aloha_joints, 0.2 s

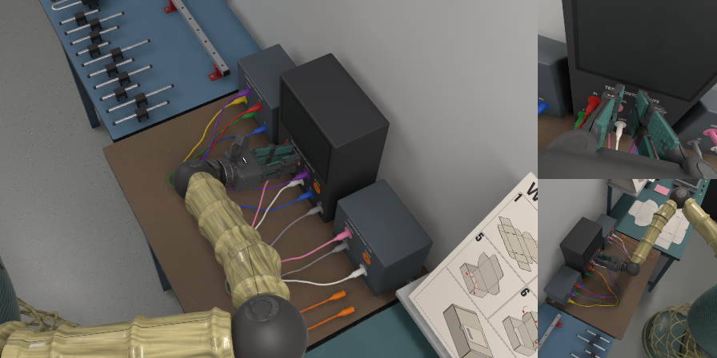R joints 102 30 60 118 13 79 114, 817 -23 141, 95 -1 -31, -1 -100 0, 22. Torso joints 615. Camera 367 -743 1333, 27 48 -83, 87 -49 0
[1.781, 0.516, 1.053, 2.059, 0.235, 1.383, 1.984, 0.20, 0.615]

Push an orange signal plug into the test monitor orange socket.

[1.799, 0.611, 1.024, 2.110, 0.198, 1.353, 1.978, 0.20, 0.614]
